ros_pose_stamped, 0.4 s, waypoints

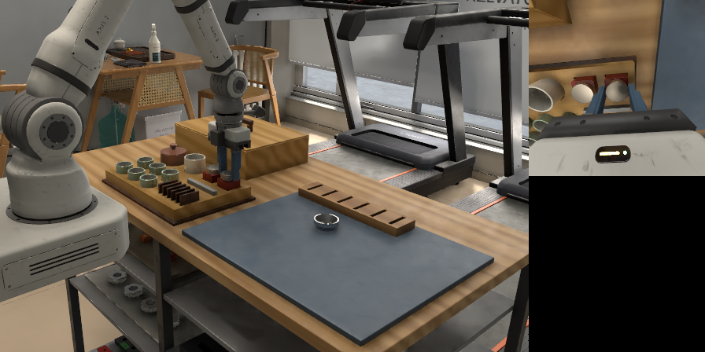R 508 13 73, 0 0 -100, -3 -100 0, 40. Base. Camera -321 -987 554, 64 68 -35, 73 -68 2
pose: {position: {x: 0.5078, y: 0.0129, z: 0.0731}, orientation: {x: 1.000, y: -0.016, z: 0.001, w: 0.000}}
gripper: {position: 0.0399}
base: {forward: 0.0000, left: 0.0000, turn_left: 0.000}

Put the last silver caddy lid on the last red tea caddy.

pose: {position: {x: 0.5078, y: 0.0131, z: 0.0713}, orientation: {x: 1.000, y: -0.016, z: 0.004, w: 0.003}}
gripper: {position: 0.0549}
